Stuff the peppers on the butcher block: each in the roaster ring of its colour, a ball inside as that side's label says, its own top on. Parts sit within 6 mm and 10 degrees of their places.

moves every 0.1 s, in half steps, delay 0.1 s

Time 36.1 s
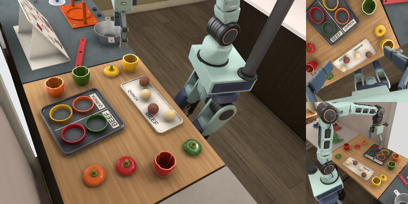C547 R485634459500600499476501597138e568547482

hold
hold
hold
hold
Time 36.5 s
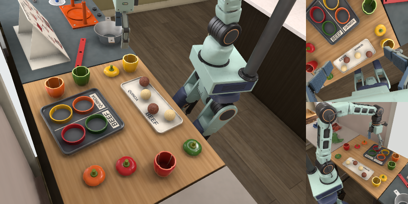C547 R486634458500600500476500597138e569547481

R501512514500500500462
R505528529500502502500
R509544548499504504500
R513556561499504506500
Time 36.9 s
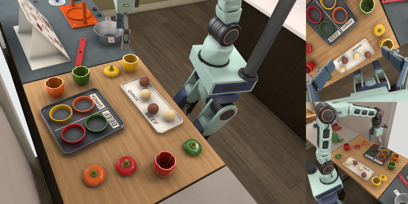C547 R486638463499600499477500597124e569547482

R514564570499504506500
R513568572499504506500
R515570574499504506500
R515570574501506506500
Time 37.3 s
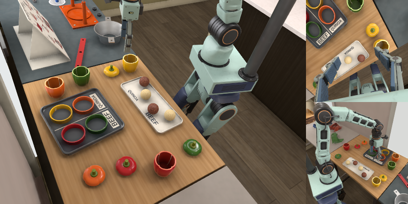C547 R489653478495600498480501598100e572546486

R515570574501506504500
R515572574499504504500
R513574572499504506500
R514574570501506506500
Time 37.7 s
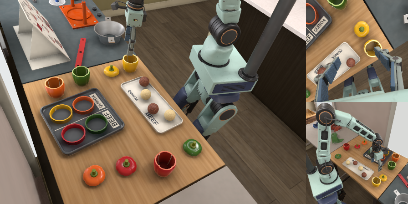C547 R492669494491600498483501599100e569546488

R513570563501506506500
R510566555499504506500
R505552538499502504500
R504538521502502502500
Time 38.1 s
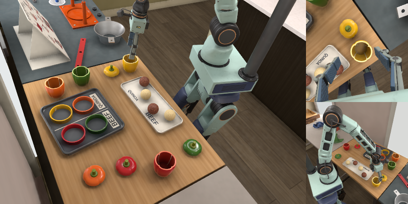C547 R495684507487599497487501599100e561549491

R502518509
hold
R500500500
hold
R498504500
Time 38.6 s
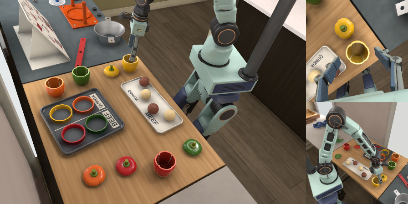C547 R495688509486599498488500599100e557550492

R498524500
R498546500
R498554500
R498552500500500500471
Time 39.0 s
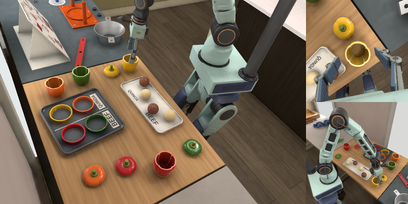C547 R495693509486599498488500599100e552552493

R500534500
R500516500
hold
R500500500
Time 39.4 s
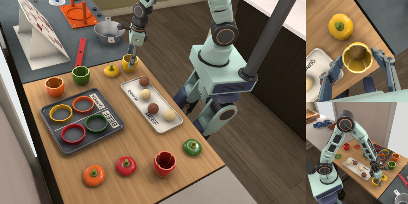C547 R494701509486599498488500599077e546556495

hold
hold
hold
hold
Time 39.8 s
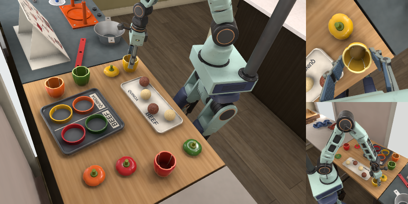C547 R494701509486599498488500599073e546556495

R498482500
R495462495
R484446477
R469440458500498500500
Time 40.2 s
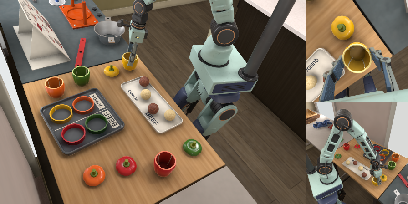C547 R494696508486599498488500599073e549554494

R454448439
R444460427500498500500
R438470419
R440478420500498500500
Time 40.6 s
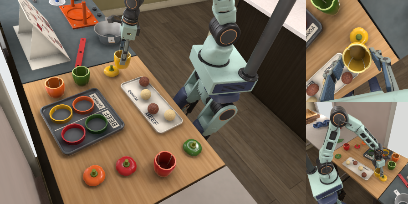C547 R483685494486599498486500599073e553552486

R438482419
R438486417500498502500
R438490417
R438492417500498502500
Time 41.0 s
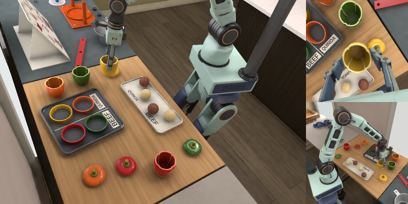C547 R470681476486599498485500599073e548556478

R438494417
R438496417498496500500
R438498417
R438500419500498502500e466544455
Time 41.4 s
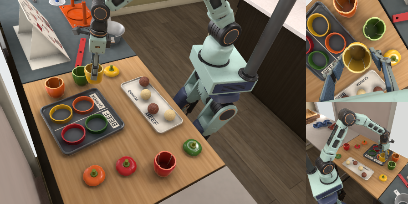C547 R456680457487599498483500599073e540563470

R438502417
R438504417500498502500
R438508419
R438512417500498502500
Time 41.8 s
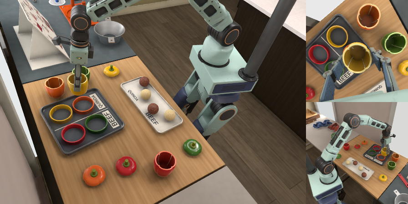C547 R442681439487599498482500598073e531574460

R441516422500496502500
R449518434
R464522455
R477522471
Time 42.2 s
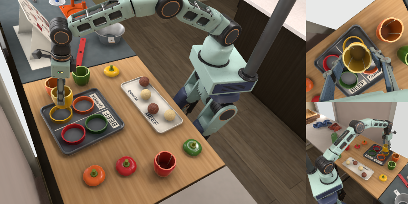C547 R431685424487599498480499598073e521592453

R488512486
hold
hold
R500498502498498502500
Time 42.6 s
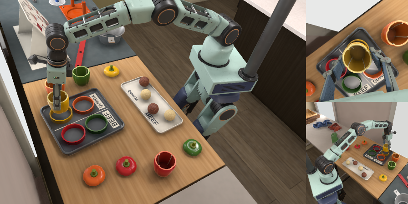C547 R429687421487599498480499598073e518598451

hold
hold
R500520500
R498540500
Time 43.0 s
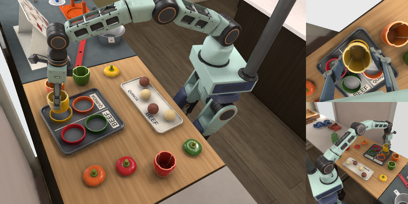C547 R429688421486599497479500598073e519597452

R498550500
R500542500
R500528500
R500516500500500500517
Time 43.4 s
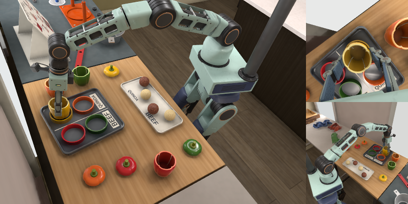C547 R428697421486599497480500598073e517601451

hold
hold
hold
hold
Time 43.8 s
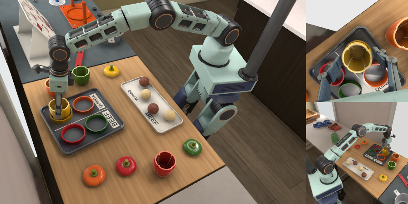C547 R428699421486599497480500598090e517602451

hold
R500482500
R502462498
R523452488500496500500
R547452476500492498510
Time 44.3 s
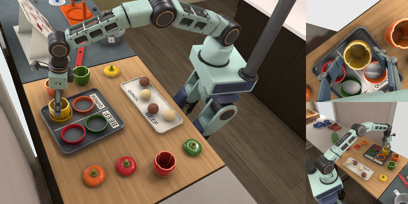C547 R429693421486599497479500598090e518600451

R568462464502490498500
R583476460502488498500
R590484455500488498500
R590486455500488498500
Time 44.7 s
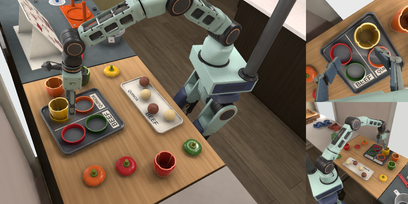C547 R445686413487599496471500596100e527586448

R590490454502488498500
R590494455503488496500
R592494454501488496500
R590494453501488496500
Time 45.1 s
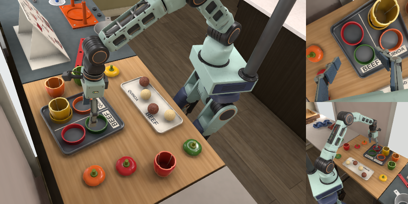C547 R465684403488599496462499593100e539576445

R590496453501488496500e550474483
R590498453500488498500e550476483
R590498453500488498500
R592498456503488496500
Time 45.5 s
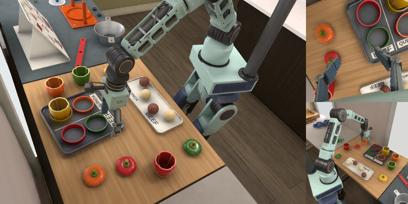C547 R485683392490599495454500589100e550569442

R590500455503488496500
R590500453500488498500
R590502453500486498500
R592504454500486498500
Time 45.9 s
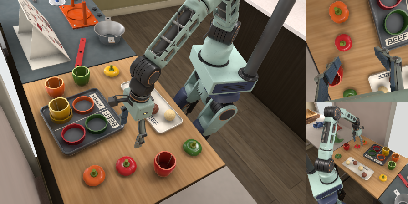C547 R505683383492600495446499584100e559566440

R592506454500488498500
R588506455500488498500
R585510457501488496500
R574514463501490496500
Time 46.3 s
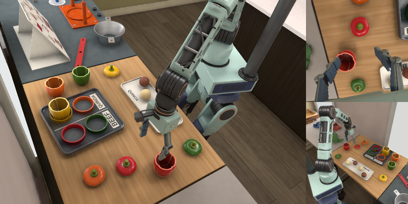C547 R525685373493600495438500578100e568565437

R554516471500492498500
R534516482
R516510493500498500500
hold
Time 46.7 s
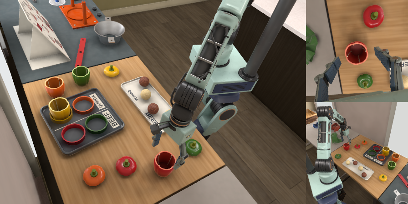C547 R535688367494600495434500575100e572566434

R500500500
hold
R500504500
R500522500
R502544500
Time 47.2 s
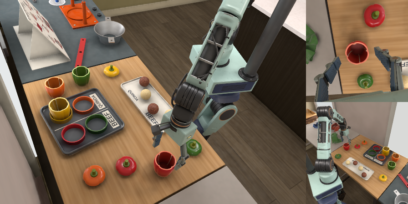C547 R536688367494600495434500575100e572567433

R502556500
R500554500500500498472
R500534500
R500516498
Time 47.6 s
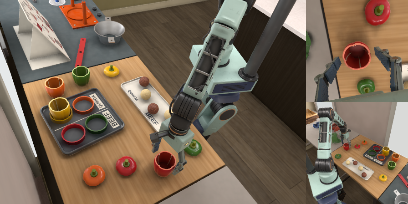C547 R536699367495600496434500575100e570571429

hold
hold
hold
R500500500500500500494
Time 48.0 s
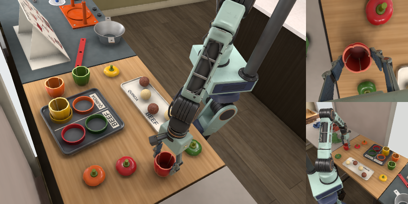C547 R536701367495600496434500575075e569572428

hold
hold
R498482502500500500507
R491460502
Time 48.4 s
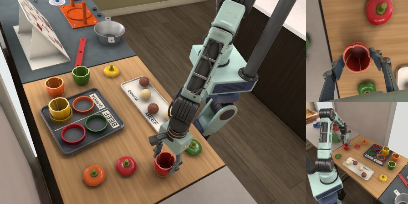C547 R536701367495600496434500575073e569572428

R468446510500502500500
R439446519
R416454527500504500500
R404464533500504500500
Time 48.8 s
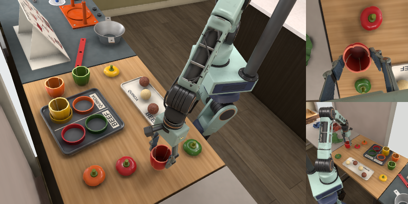C547 R529691369495600496435500576073e567568433

R398472534500504500500
R398478534
R398484534500504502500
R396486536500504502500
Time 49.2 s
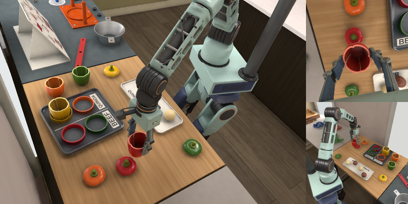C547 R507684377496600496437500577073e558569438

R396490536e454526506
R396494536500502500500
R396496534500504502500
R396498534500504502500
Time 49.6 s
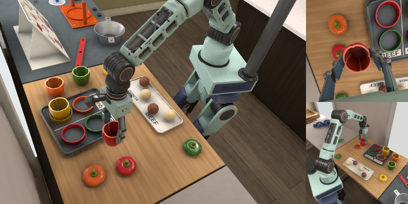C547 R484682384495600496438500579073e547574439

R396502536500504502500
R398508534500504502500
R402512533500504502500
R416518527
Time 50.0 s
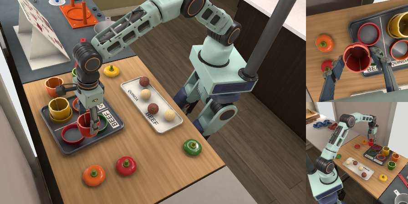C547 R461682392495600496441500581073e534585441

R439522519500502502500
R465524512
R485514503
hold
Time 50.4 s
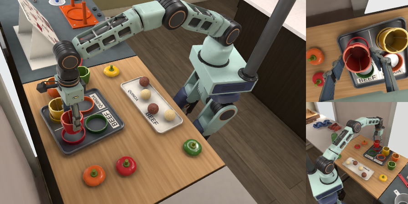C547 R447687397495600496442500581073e524597443

hold
hold
R500518500
R500540500
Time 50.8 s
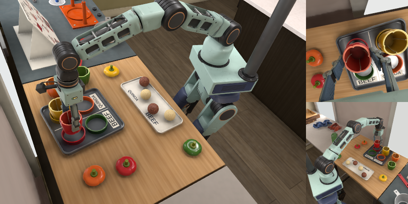C547 R446688397494600496442500581073e524597443

R500548500
R500540500
R502528500
R500514500500500500517
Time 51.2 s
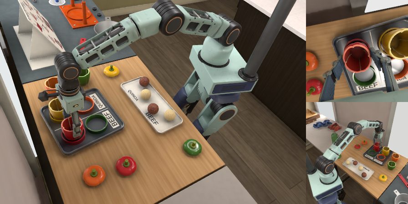C547 R446698397494600496442500581073e523601442

R500506500
hold
hold
hold
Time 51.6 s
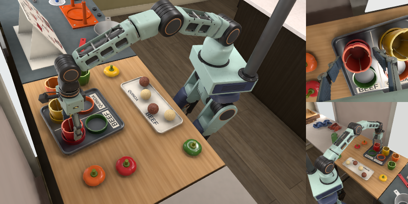C547 R446699397494600496442500581090e522602442

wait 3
R500482500
R497462504
R488446520500502502500
R476444542500506502510
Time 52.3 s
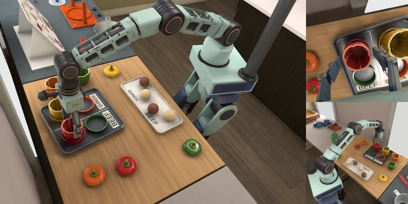C547 R446695397494600496442500581090e523600442

R464456565498508502500
R454472583498508502500
R451484591498508502500
R449488590498510502500
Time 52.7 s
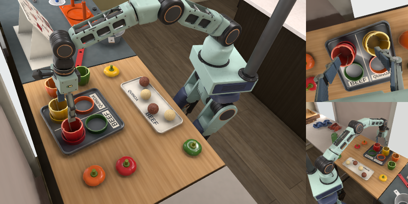C547 R439685410492600495446500584100e521595450

R449492590499510504500
R448496592499508504500
R450500593500508502500
R451506589500508502500
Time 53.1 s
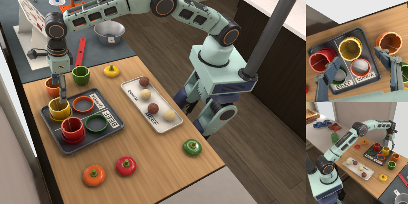C547 R427683430490599495452500588100e516595460

R452510583499508504500
R458514576497508504500
R469518555500506502500
R482522533500504502500
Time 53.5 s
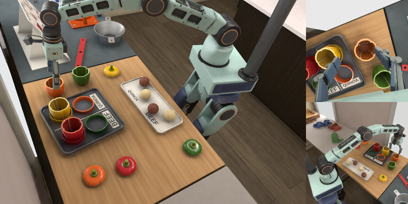C547 R417685449488599494458501591100e510600469

R492514513
hold
hold
hold
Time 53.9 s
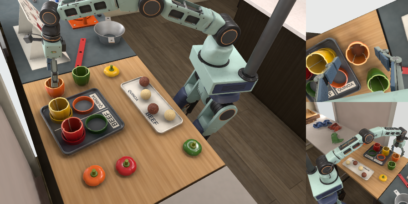C547 R415688453487599494459501591100e509603472

R500522500
R500544500
R500556500
R500550500500500500471
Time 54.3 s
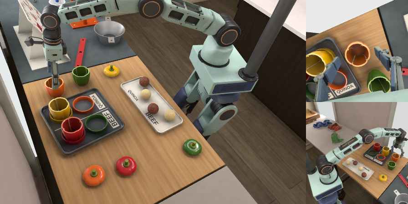C547 R415693453487599494459500591100e508605471

R500536500
R500516500
R500504500
hold
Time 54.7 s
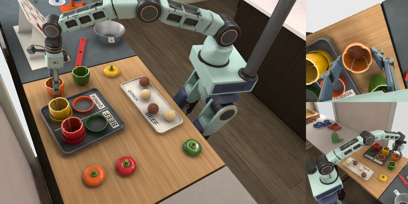C547 R415701453487599494459500591077e507608471

hold
hold
R500482500500502500500
R505462497500506500497
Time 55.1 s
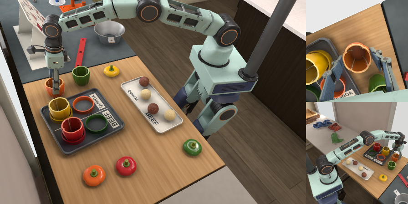C547 R415701453487599494459500591073e507608471

R520444489500516500500
R540436479500526500500e540422469
R561442468500532500500
R576454461500536500500
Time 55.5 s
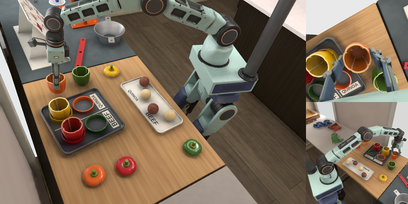C547 R419690451486599495470501596073e512597468

R583468458500536498500
R588480455500536498500
R581496458502534498500
R570510464502530498500
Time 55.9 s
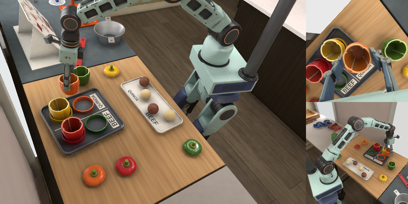C547 R437683442486599499497501600073e526580459

R547522476500522498500
R527526487500514498500
R509516496500506498500
hold
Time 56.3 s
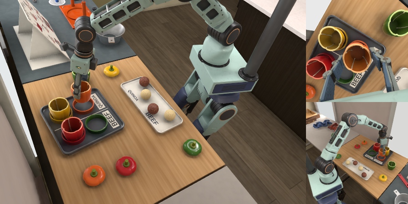C547 R448687436486599502515500599073e533576453

hold
R500500500500500500500
R500504500
R500520500
